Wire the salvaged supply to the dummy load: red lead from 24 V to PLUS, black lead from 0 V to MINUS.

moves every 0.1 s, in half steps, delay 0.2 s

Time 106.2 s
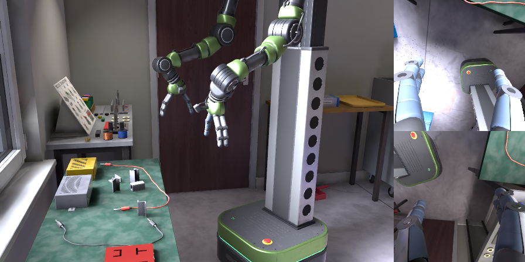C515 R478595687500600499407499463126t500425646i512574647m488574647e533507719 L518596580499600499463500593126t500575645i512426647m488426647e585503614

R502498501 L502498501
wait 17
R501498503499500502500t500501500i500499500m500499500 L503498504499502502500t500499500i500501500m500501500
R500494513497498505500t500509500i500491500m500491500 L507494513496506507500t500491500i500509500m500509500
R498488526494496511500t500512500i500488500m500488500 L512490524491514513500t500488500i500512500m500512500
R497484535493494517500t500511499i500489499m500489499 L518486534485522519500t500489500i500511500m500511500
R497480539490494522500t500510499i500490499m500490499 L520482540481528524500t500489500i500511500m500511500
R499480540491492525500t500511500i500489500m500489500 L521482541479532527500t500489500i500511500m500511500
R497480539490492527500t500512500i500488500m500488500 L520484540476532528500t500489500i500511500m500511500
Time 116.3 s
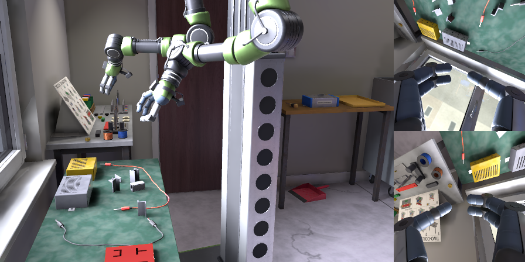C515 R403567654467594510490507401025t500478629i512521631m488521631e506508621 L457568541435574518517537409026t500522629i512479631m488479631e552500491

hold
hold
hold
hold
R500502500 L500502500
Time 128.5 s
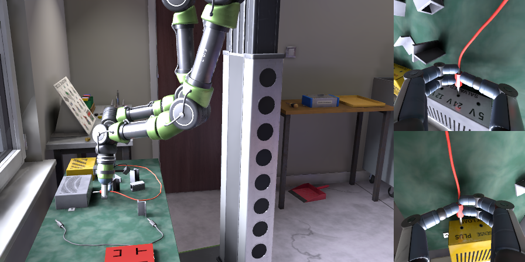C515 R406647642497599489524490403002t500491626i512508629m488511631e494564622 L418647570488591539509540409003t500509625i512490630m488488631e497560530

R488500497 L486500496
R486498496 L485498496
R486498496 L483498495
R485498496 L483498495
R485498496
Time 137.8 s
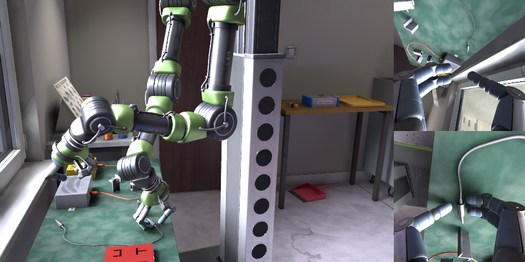C515 R469652518495600508417500444021t500480629i512518630m488519630e474550574 L416599491479582554417514445026t500522629i512479631m488479630e515564515

Rt500504501i500495500
Rt500504501i500495500m500495500
Rt500504501i500496500m500495500
Rt500502501i500495500m500495500
R500502500t500499500i500500501m500499500
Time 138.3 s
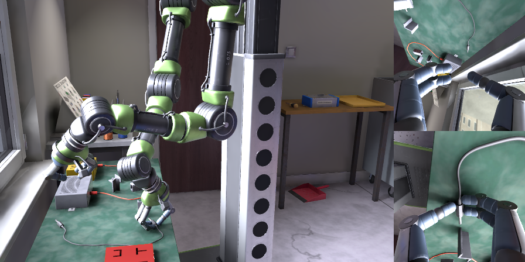C515 R469652517495600508417500444009t500486629i512511630m488513631e474550574 L416599491479582554417514445026t500522629i512479631m488479630e515564515

Rt500508496i500494497m500494497
Rt500516489i500488492m500488492
Rt500521484i500484489m500483489
Rt500519485i500485490m500484490
Rt500518487i500485491
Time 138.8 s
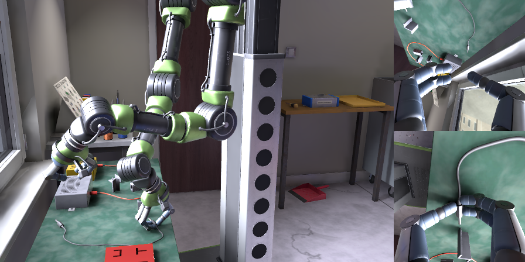C515 R469652517495600508417500444004t500488627i512509630m488511630e474549574 L416599491479582554417514445026t500522629i512479631m488479630e515564515

R501492504500502500500t500517488
R502476507
R502456509496500501500
R503438511487500503500
R499426518476498506500 L498504508496500499500
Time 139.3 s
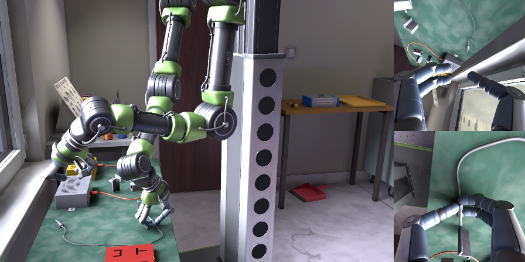C515 R469650517495600508417500445002t500490626i512508630m488511631e474550575 L416599491479582554417514445026t500522629i512479631m488479630e515564515

R495422528464498509500 L490516514491498496500
R486424538458498510500 L481536526486496492500
R479430548454498511500 L468556537480494491500
R471438554452498510500 L459574547474492487500
R463448561451498512500 L453584554472490488500
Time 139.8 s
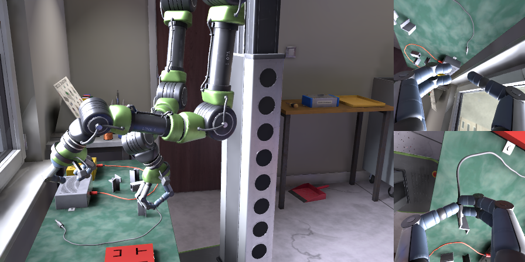C515 R467636521491599487418485445002t500490626i512508630m488511631e479560598 L414602493480585549419514444026t500522629i512479631m488479630e515564515

R458454564451498512500 L450590557472490488500
R458458565453498514500 L447592559472490488500
R462462558455498513500 L449594559472490488500
R468470550462498513500 L451594560470490488500
R479478534471498509500 L460594558470490490500
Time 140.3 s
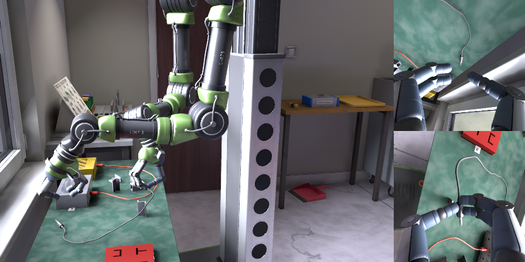C515 R460625533484588455420461453002t500490626i512508630m488511631e487564627 L404621503486594531424510436026t500522629i512479631m488479630e510563516

R489488520 L471590556470492490500
L481580549473492493500
L490562539479494494500
L496542524486494496500
hold
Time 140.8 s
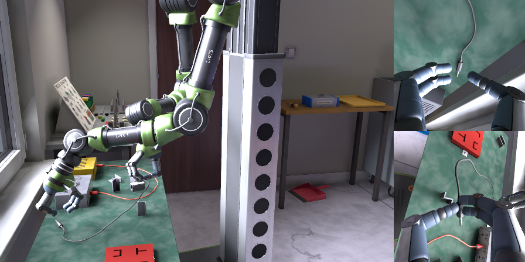C515 R456622538480579442423451459002t500490626i512508630m488511631e494562639 L397639514492599511428502430026t500522629i512479631m488479630e498561518

hold
hold
L502500501
hold
hold
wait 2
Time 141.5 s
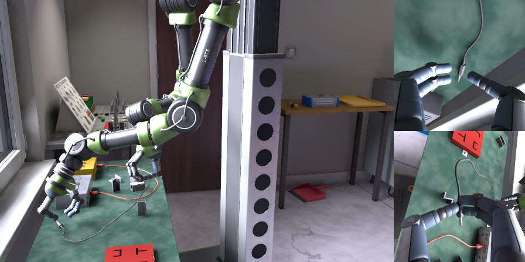C515 R456622538480579442423451459002t500490626i512508630m488511631e494562639 L396643516493600507430500429026t500522629i512479631m488479630e494560520

hold
R501500498
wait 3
L499502498500506500500
L497504497500512500500
L492510498500520500500
L492518498500522500500
L494530498500518500500
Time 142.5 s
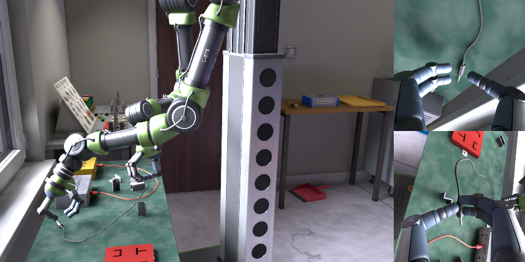C515 R456622538480579442423451459002t500490626i512508630m488511631e494562639 L396644516494600507428500431026t500522629i512479631m488479630e494560520

L498538499
L500536500
L502528501
hold
L500506500499500502500
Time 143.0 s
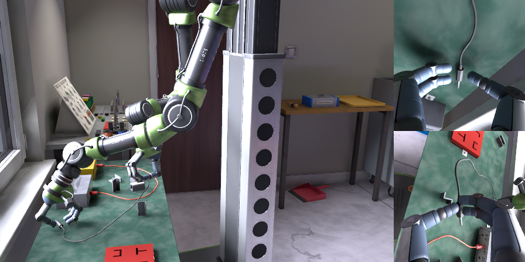C515 R456622538480579442423451459002t500490626i512508630m488511631e494562639 L395650515495600507421501439026t500522629i512479631m488479630e490559519

L502502501
R502500501 Lt500500501
hold
hold
Lt500496501i500505500m500505500
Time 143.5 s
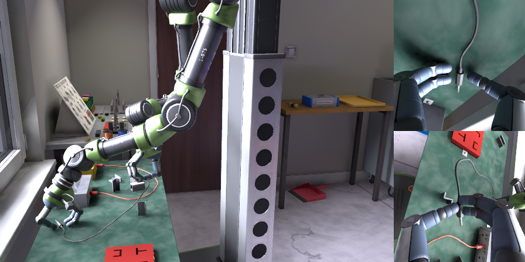C515 R456622538480579442423451459002t500490626i512508630m488511631e494562639 L395652515494600507421500439025t500521629i512479630m488479630e490559520

hold
Lt500495500i500505500m500505500
Lt500495500i500505500m500505500
Lt500495500i500505500m500505500
Lt500496500i500505500m500505500
Lt500496501i500505500m500502500
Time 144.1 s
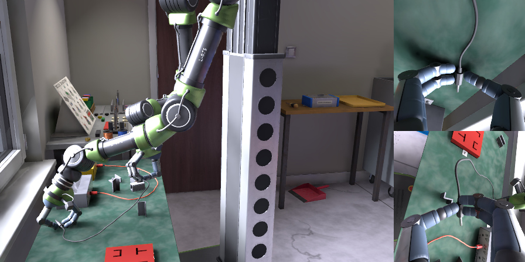C515 R456622538480579442423451459002t500490626i512508630m488511631e494562639 L394652515494600507421500439013t500515629i512486630m488486631e490559520

Lt500501501i500505500m500499500
Lt500497498i500502498m500504498
Lt500488492i500509494m500511494
Lt500481486i500514491m500517491
Lt500481485i500515490m500517490
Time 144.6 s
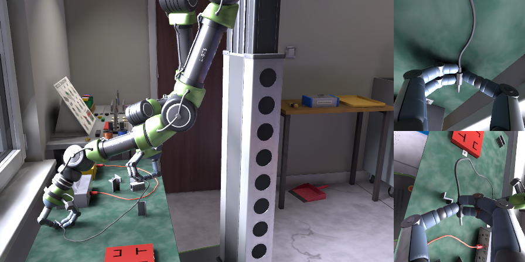C515 R456622538480579442423451459002t500490626i512508630m488511631e494562639 L395652515494600507421500439007t500513629i512490630m488488631e490559520

L502500501i500515491
Lt500483488
hold
hold
hold
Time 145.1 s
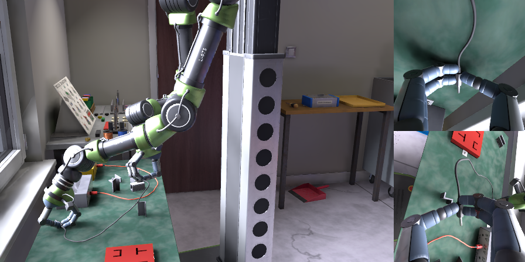C515 R456622538480579442423451459002t500490626i512508630m488511631e494562639 L395652515494600507421500439003t500510626i512490630m488488630e490559520

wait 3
R499496504 L499490502500498500500
R496490509501498504500 L497478503500496500500
R489484520502494507500 L494458507499492502500
R482476528505490512500 L494438513501488502500
R472468542507486514500 L499418520503484503500
R463462554509484519500 L505404528505480503500
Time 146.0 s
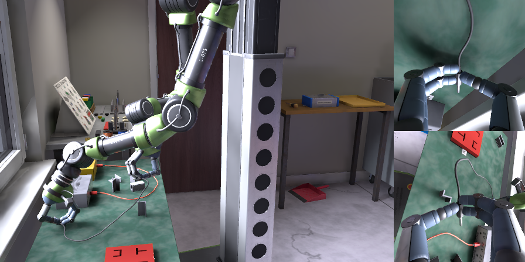C515 R454620540480579442425449458002t500490626i512508630m488511631e494562639 L394648516494600507423500437002t500509626i512491630m488489631e490559520

R453460570511480521500 L513394538510476503500
R441460582513478522500 L524390550514472502500
R436462593513476520500 L536396559516470500500
R433466598512474518500 L547406566518470501500
R433472604512470516500 L550418575518468501500
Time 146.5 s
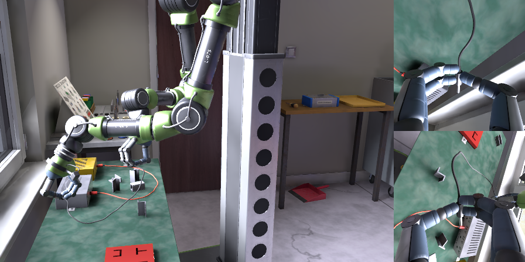C515 R445613552477580444438444445002t500490626i512508630m488511631e499561642 L396628523490599512434502425002t500509626i512491630m488489631e497561521

R434478609511468513500 L555428581519464499500
R439486612510466511500 L557440590519462499500
R443492615508466508500 L559452596519460499500
R449500617507466504500 L557464604519458499500
R452506618506464502500 L556472608519456497500
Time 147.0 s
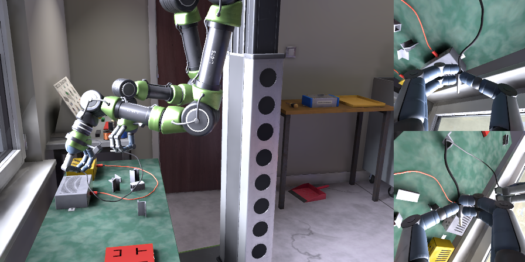C515 R432608574482581445458443430002t500490626i512508630m488511631e507560638 L406612540485597521454512412002t500509626i512491630m488489631e505563522

R457512617507464498500 L553482611520456495500
R461518616507464496500 L550490615519456492500
R464524613507466496500 L544496617519458492500
R469530608510468494500 L537502617519460491500
R475536603510470494500 L531510616520464489500
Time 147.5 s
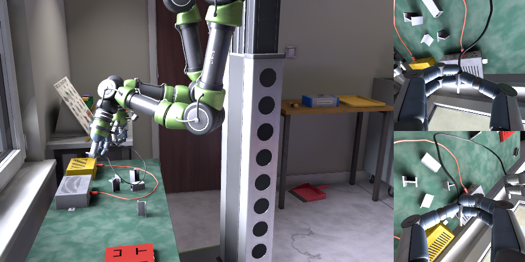C515 R422610598496583445477446419002t500490626i512508630m488511631e506562627 L417608562480594528483525405002t500509626i512491630m488489631e508563525

R478540598512472493500 L526516612520466489500
R483544589514474493500 L519520608520470487500
R485546579516478496500 L513524601518472488500
R488548569515480500500 L503528590516478488500
R489548559514480502500 L496530580513482489500
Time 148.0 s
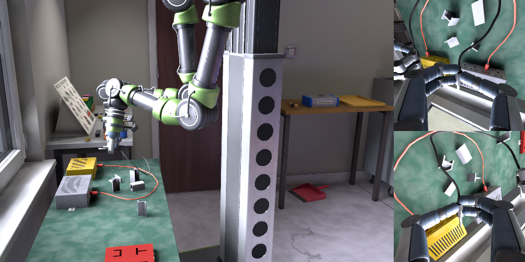C515 R417618618511587451492452413002t500490626i512508630m488511631e497563622 L422611586478591535509538408002t500509626i512491630m488489631e503561531

R490546547513480506500 L487532565510486492500
R489544534513482507500 L480536551505490495500
R489542520509484513500 L473542532501494498500
R488542507506484516500 L469548515498500501500
R488544491503486519500 L468558496495506503500
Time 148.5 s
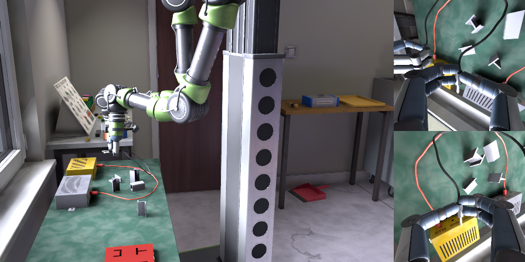C515 R415628629515591461505460409002t500490626i512508630m488511631e493564622 L420617601480590539523543413002t500509626i512491630m488489631e495558539

R489548479499486520500 L470570480493510502500
R490554468497490520500 L478582467494514500500
R489558462495492517500 L486590459496516499500
R490556458494496515500 L495590455499516498500
R494550461493498511500 L503584457501516498500
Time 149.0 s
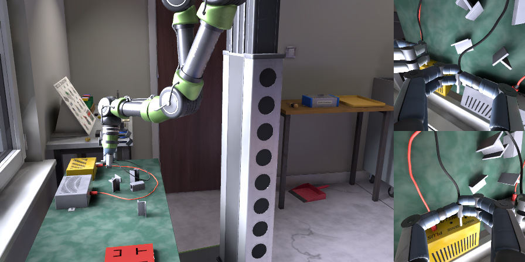C515 R412638627507592463519462409002t500490626i512508630m488511631e495563622 L414631599481591537518540410002t500509626i512491630m488489631e489555543

R496538468494500507500 L507568467502512499500
R498528477495500505500 L507550475502510499500
R500516485 L506528485
hold
hold
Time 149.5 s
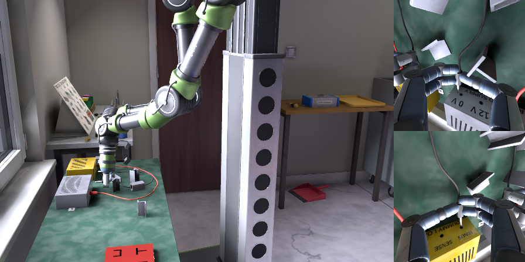C515 R410647620502591459522459411002t500490626i512508630m488511631e495563622 L414647592487591539510540409002t500509626i512491630m488489631e486554542

hold
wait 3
R494496498501500498500 L497498497500498500500
R486496496502498494500 L491496496499496502500
R483496495 L487496494
R483498495 L485498494
